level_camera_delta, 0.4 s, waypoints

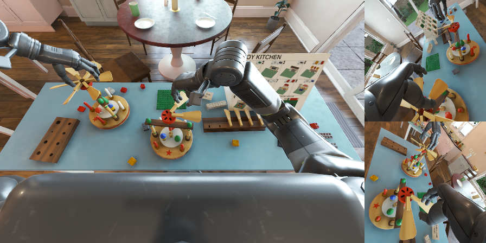R 6 388 287, 0 100 0, -82 0 57, 23, tips 15 28 124, 24 66 125, 6 66 125, -10 40 66, -22 39 60. L -377 373 375, 0 100 1, -90 0 -43, 74, tips 15 -2 125, 24 -92 126, 6 -92 126, -10 -40 66, -21 -39 60. Base. Head 0 62. Camera 705, 0 89 47, 100 0 0

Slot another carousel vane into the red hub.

R658544527500469501499t500500500i500499500m500500500r500500499l500500500 L500500500500500500501t500501500i500500500m500500500r500500500l500500500 B500500500
